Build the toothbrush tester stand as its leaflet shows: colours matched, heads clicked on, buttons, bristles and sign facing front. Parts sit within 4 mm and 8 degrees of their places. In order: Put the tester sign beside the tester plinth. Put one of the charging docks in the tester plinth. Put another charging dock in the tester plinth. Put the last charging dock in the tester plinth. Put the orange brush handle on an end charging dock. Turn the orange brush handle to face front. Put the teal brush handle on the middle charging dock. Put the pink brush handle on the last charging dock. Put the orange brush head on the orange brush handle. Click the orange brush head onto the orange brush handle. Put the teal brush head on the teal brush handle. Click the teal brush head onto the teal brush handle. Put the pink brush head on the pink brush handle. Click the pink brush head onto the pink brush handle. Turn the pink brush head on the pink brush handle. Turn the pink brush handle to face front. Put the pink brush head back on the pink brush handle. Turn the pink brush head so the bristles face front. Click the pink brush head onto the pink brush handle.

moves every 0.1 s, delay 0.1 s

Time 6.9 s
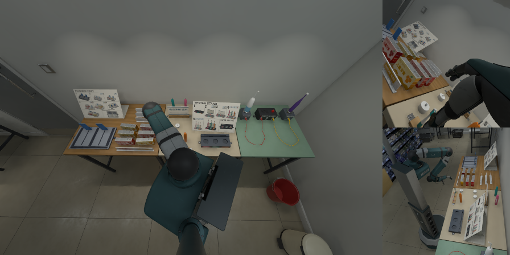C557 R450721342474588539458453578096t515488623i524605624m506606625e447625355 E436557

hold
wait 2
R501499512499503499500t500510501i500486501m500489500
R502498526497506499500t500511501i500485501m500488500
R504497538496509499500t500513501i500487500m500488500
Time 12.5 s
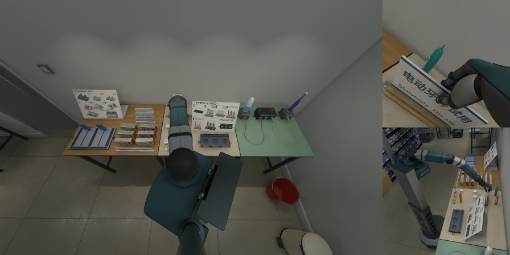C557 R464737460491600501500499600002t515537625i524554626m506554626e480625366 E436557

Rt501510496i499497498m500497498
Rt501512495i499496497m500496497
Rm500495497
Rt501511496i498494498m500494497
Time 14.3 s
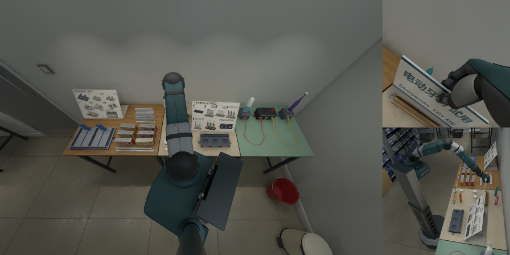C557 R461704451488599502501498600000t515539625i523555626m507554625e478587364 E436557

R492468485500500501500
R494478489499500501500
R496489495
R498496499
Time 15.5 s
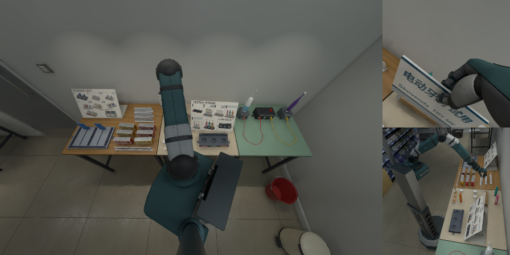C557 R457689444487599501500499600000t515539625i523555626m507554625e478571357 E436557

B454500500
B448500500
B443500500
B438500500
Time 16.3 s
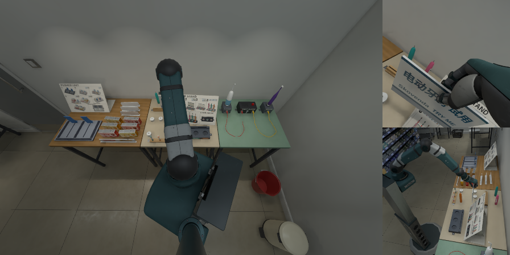C557 R457689444487599501500499600000t515539625i523555626m507554625e477571357 E436557

B433500499
B435500499
B439500500
B444500500
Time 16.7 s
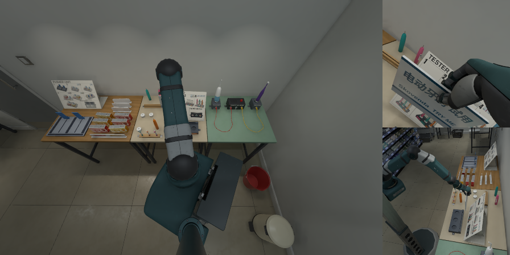C557 R457689444487599502500499600000t515539625i523555626m507554625e477571357 E436557

B449500500
B456500500
B464500500
B472500500
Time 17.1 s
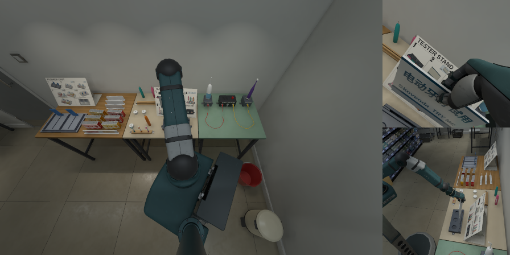C557 R457689444487599502500498600000t515539625i523555626m507554625e477571357 E436557

B480500500
B489500500
hold
hold
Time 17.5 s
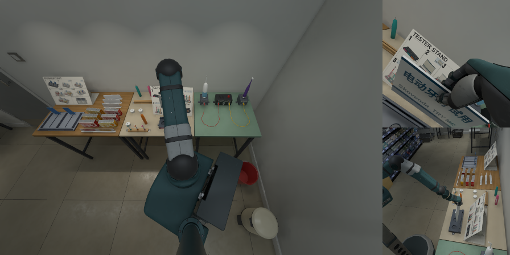C557 R456688444487599502500498600000t515539625i523555626m507554625e476571357 E436557

hold
hold
hold
R499509500
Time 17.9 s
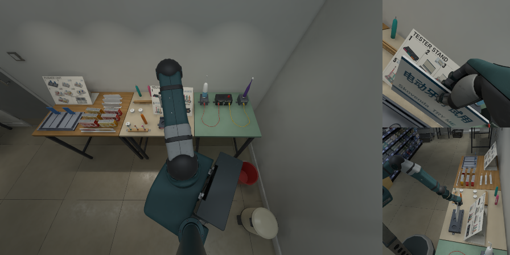C557 R457689444487599501500499600000t515539625i523555626m507554625e477571357 E436557

R496521502
R494533503
R493541504501500501500
R493546504
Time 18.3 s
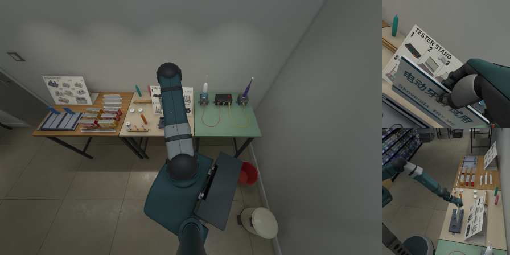C557 R455697445486599501500499600000t515539625i523555626m507554625e476578360 E436557

R493545504
R494541503501499500500
R495537502
R497528501
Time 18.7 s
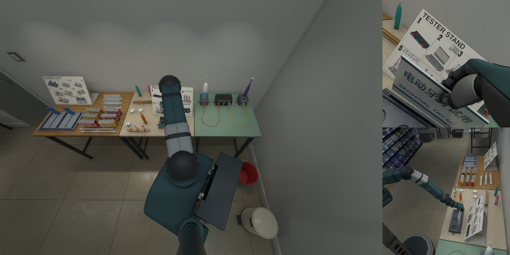C557 R452717447486599502499498600000t515539625i523555626m507554625e474595365 E436557

R499519500
R500509500
hold
hold
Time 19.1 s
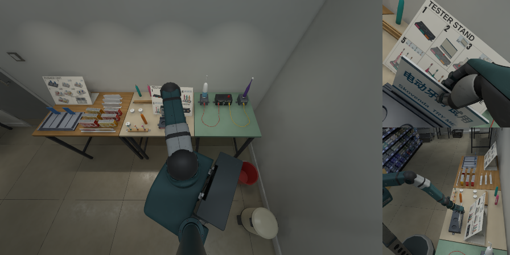C557 R452726447486599502499498600000t515539625i523555626m507554625e473604366 E436557

hold
R499503500
R499506500499501500500
R499508500
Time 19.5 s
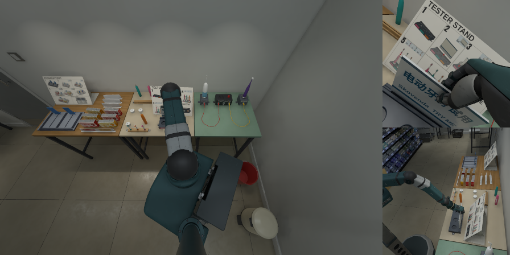C557 R451727447485599502499498600000t515539625i523555626m507554625e473605366 E436557

R500507500500500500500
R501505499
R503502500
R502504500
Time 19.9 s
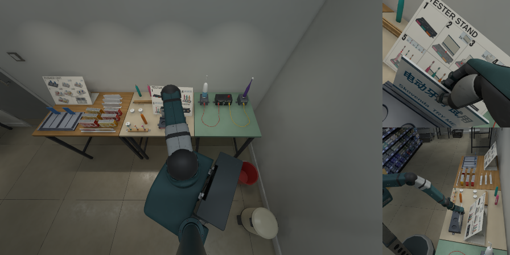C557 R451730447485599501499499600000t515539625i523555626m507554625e473608366 E436557

R501506500
R500504500
hold
hold
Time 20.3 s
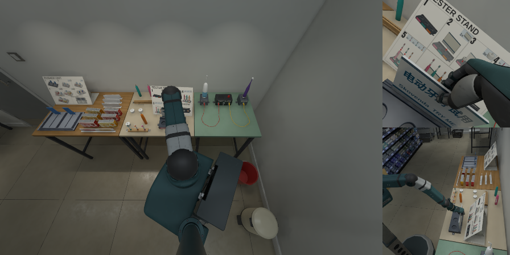C557 R452732447485599501499498600000t515539625i523555626m507554625e474610366 E436557

R499503499500499499500
R497507500500497498500
R496508500500496498500
R496507500501497498500
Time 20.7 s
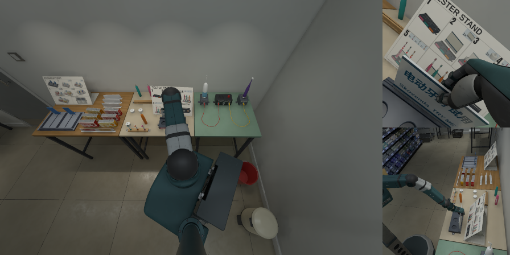C557 R451734447487599501497498600000t515539625i523555626m507554625e473611366 E436557

R498504499
hold
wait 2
R500501500t501506498i500497499m499498499
Rt500499500i500500501m500499500
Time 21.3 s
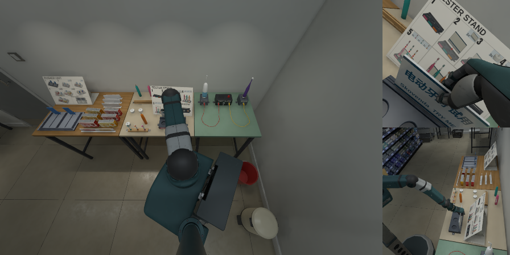C557 R451735447488599502495498600001t516539625i524555626m507554625e473613366 E436557

Rt500498500i500502500m500502500
Rt500496500i500504500m501504500
Rt500490500i500509499m500511500
Rt500487499i500513499m500513500
Rt500491499i500510499
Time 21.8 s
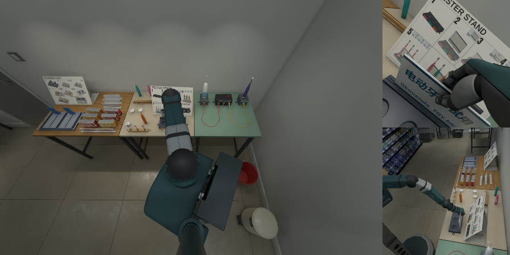C557 R451735447488599502495498600010t516534625i524559626m507559625e473613366 E436557

Rt500495500i500505500
Rt500499500
hold
hold
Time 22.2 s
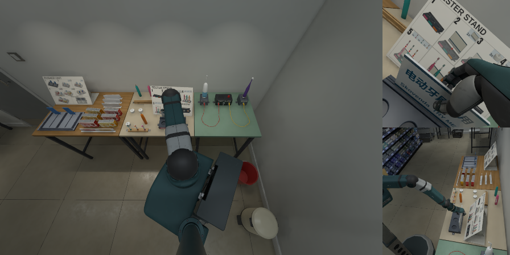C557 R451735447488599502495498600029t515525624i524568625m507569625e473613366 E436557

Rm499500500
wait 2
R500490500
R500479499500499499500t500494500i500507500m500506500
R501472496499498498500t500484500i500516500m500516500
R503472491499496497500
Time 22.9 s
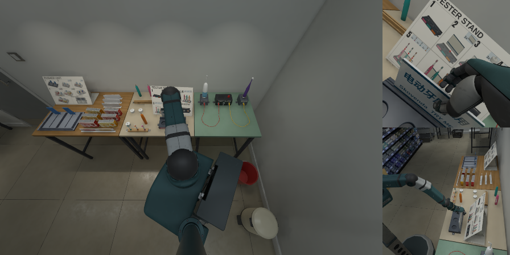C557 R451731447489599502494498600030t515524624i524569625m506570625e473609366 E436557

R505476486499493494500
R506483482499491493500
R505492484499492494500
R503498489499495496500
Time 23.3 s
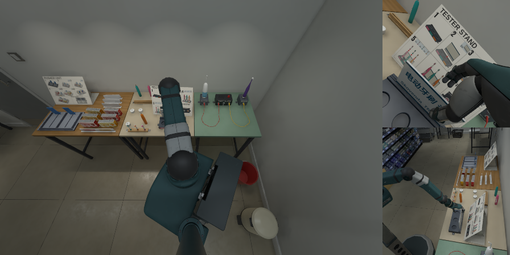C557 R453720441496600500484499599059t515510624i524584625m506584625e473595365 E436557

R501500495500497498500
R500500499500499499500
R500500500
hold
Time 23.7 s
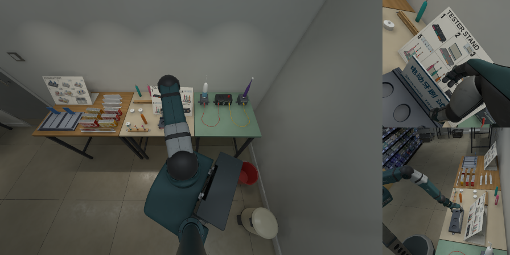C557 R454720438501600500479500598060t515509624i524584625m506585625e473593364 E436557

hold
B505500500
B513500500
B522500500
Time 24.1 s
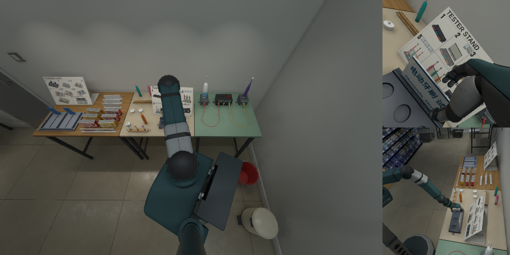C557 R453720439500600500479500598060t515509624i524584625m506585625e473593365 E436557

B531500500
B539500500
B546500500
B552500500
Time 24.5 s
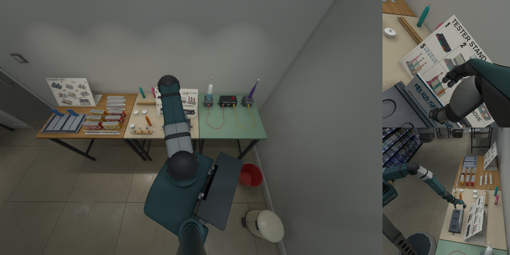C557 R454720438500600500479500598060t515509624i524584625m506585625e475593363 E436557

B558500500
B563500500
B566500500
B568500500
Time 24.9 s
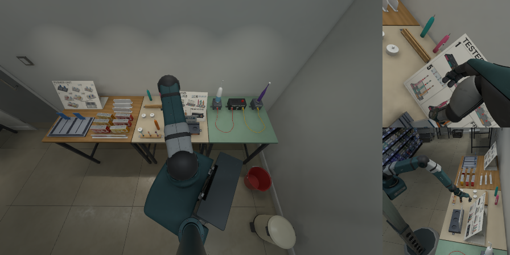C557 R454720438500600500479500598060t515509624i524584625m506585625e476593363 E436557

B568500500
B568500500
B566500500
B563500500
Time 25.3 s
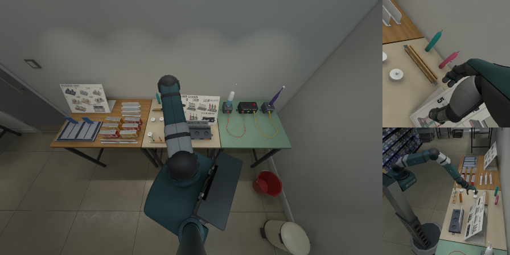C557 R454720438500600500479500598060t515509624i524584625m506585625e476593363 E436557

B559500500
B552500500
B546500500
B539500500
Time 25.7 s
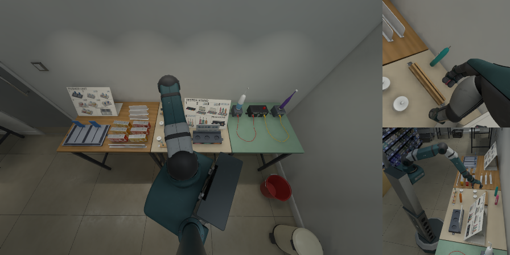C557 R454720438501600500479501598060t515509624i524584625m506585625e476593363 E436557

B530500500
B522500500
B513500500
hold
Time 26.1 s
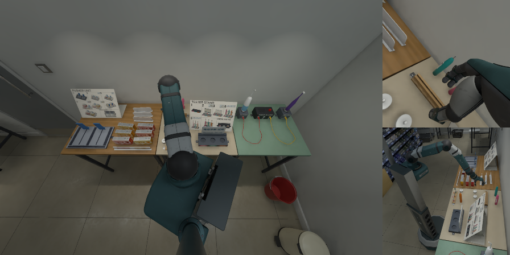C557 R454720438501600500479501598060t515509624i524584625m506585625e474593364 E436557

hold
R503508495
R503520492
R504532488500501500500
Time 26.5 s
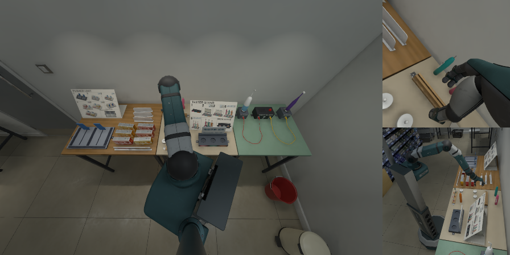C557 R454723437500600500479500598060t515509624i524584625m506585625e473594365 E436557

R506539485
R507540485
R506538487501501500500
R504535490
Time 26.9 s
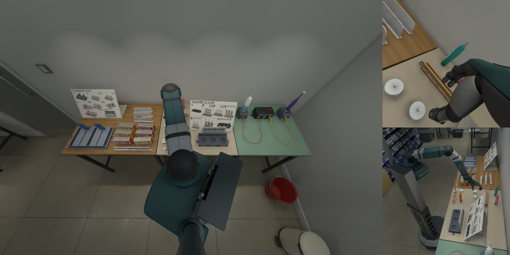C557 R457739431500600500480500598060t515509624i524584625m506585625e473605366 E436557

R503531493
R502525496
R501518498
R500510499
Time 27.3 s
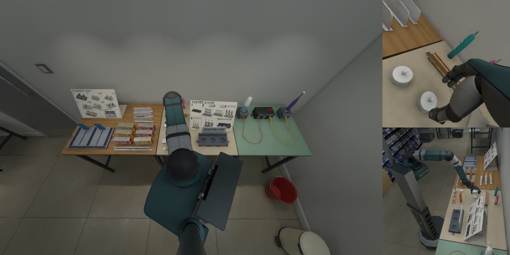C557 R458752429500600500481500598060t515509624i524584625m506585625e474618366 E436557

hold
hold
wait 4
R499500501
hold
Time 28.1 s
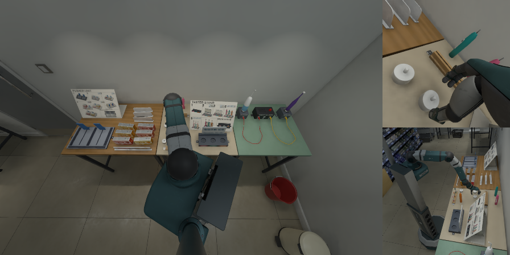C557 R458753428500600500481500598060t515509624i524584625m506585625e474620366 E436557

hold
hold
R500507500
R500514500
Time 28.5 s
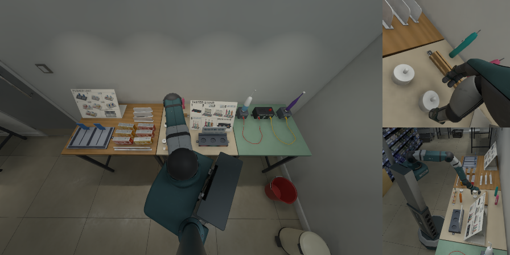C557 R458754429500600500481500598060t515509624i524584625m506585625e474620366 E436557

R499519500
R499520500500500500500
R500517499
R500513499
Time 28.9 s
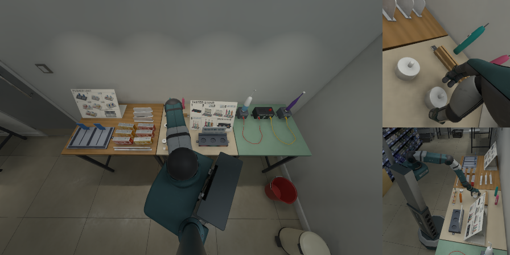C557 R458762429500600500481500598060t515509624i524584625m506585625e474629365 E436557

hold
R500502500
hold
hold
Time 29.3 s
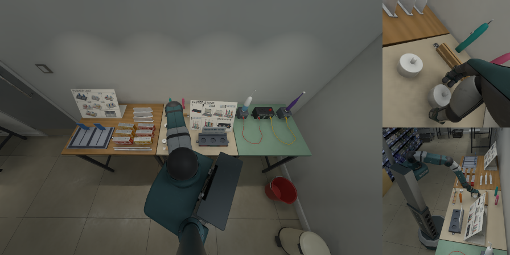C557 R458765429500600500481500598060t515509624i524584625m506585625e474632364 E436557

Rt500507500i500495500m500495500
hold
Ri500495500m500495500
Rt500504500i500495500m500495500
Rt500503500i500495500m500495500
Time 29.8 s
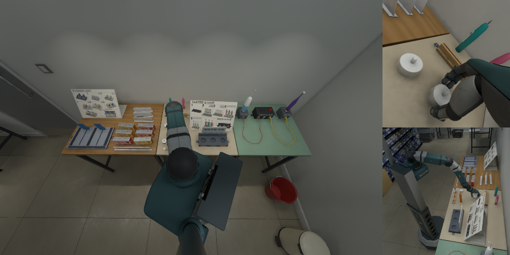C557 R458765429500600500481500598050t516515624i524579625m506580625e474633364 E436557

Rt500503500i500495500m500495500
Rt499503500i500495500m500495500
Rt499503500i500495500m500495500
Rt500499500i500499500m500495500
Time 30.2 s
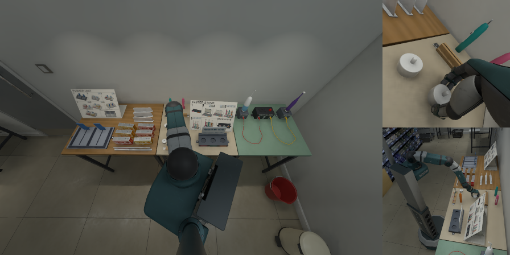C557 R458765429500600500481500598041t515518624i524574626m506574625e474633364 E436557

Rt500502500i500499500m500499500
Rt501508499i500497499m500498499
Rt501514498i499494499m500497499
Rt501514498m500495499
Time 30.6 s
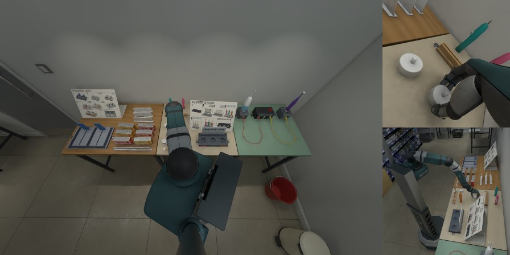C557 R458765429500600500481500598039t515518624i524572625m506573625e474632364 E436557

Rt501514498i499492499m500494498
Rm500493498
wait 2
R501488499
R504476498500501500500
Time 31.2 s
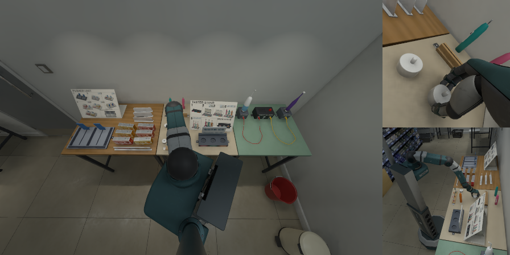C557 R458764428500600500481500598038t515519624i524572626m506572625e474632364 E436557

R512471494500502500500
R521472489500504500500
R531477484499506500500
R538483479499507500500
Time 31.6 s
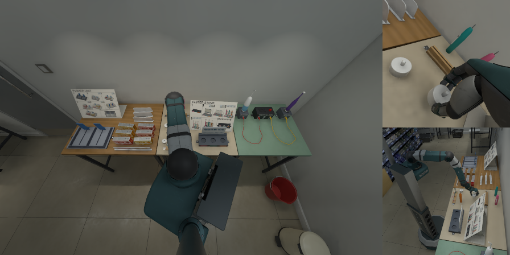C557 R465752425500600501485499599038t515519624i524572626m506572625e476619367 E436557

R540489474499507500500
R539493471500507500500
R538495468500508500500
R536495466499508500500
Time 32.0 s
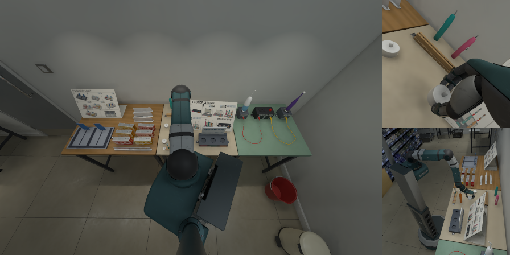C557 R481747413500600501497499600038t515519624i524572626m506572625e485609368 E436557

R535496464499508500500
R534497463500508500500
R533498461500508499500
R532498462499508499500
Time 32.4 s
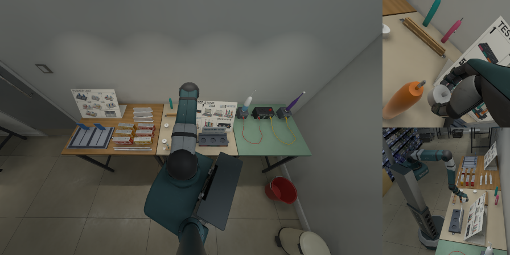C557 R496746397500600501509499600038t515519624i524572626m506572625e496605368 E436557

R533498463499510500500
R535498465500511500500
R539499469500512500500
R543501473499513500500
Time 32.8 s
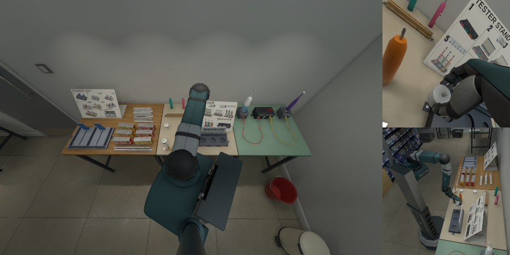C557 R510745381500600500525500597038t515519624i524572626m506572625e508605366 E436557

R546502478499514500500
R548502484500514499500
R549503493500513499500
R550504500500512500500
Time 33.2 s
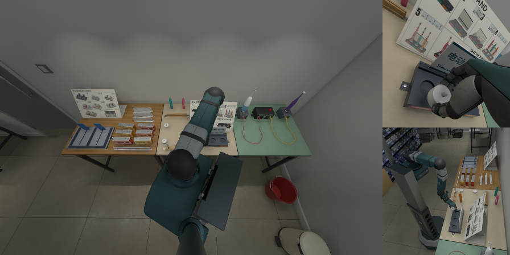C557 R529746373500600500544500590038t515519624i524572626m506572625e525606360 E436557

R550505506500511500500
R550505510500509499500
R549505512500507499500
R548505513500507500500
